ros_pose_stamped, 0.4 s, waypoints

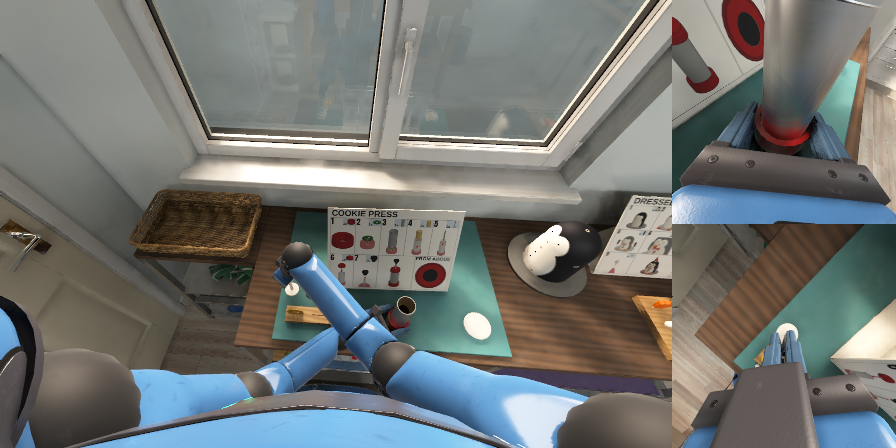R 461 184 137, 20 28 -94, 82 -57 0, 9. L 390 -178 30, 40 -84 -37, -90 -43 0, 70. Base. Camera 103 5 932, 58 4 -81, 7 -100 0
right_pose: {position: {x: 0.4611, y: 0.1835, z: 0.1370}, orientation: {x: -0.874, y: -0.455, z: -0.154, w: 0.081}}
right_gripper: {position: 0.0089}
left_pose: {position: {x: 0.3897, y: -0.1784, z: 0.0298}, orientation: {x: 0.701, y: -0.442, z: 0.472, w: 0.299}}
left_gripper: {position: 0.0701}
base: {forward: 0.0000, left: 0.0000, turn_left: 0.000}

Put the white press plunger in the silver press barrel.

right_pose: {position: {x: 0.4607, y: 0.0704, z: 0.2211}, orientation: {x: -0.895, y: -0.411, z: -0.159, w: 0.073}}
right_gripper: {position: 0.0001}
left_pose: {position: {x: 0.3895, y: -0.1783, z: 0.0305}, orientation: {x: 0.701, y: -0.442, z: 0.473, w: 0.300}}
left_gripper: {position: 0.0600}
base: {forward: -0.0001, left: 0.0001, turn_left: 0.000}
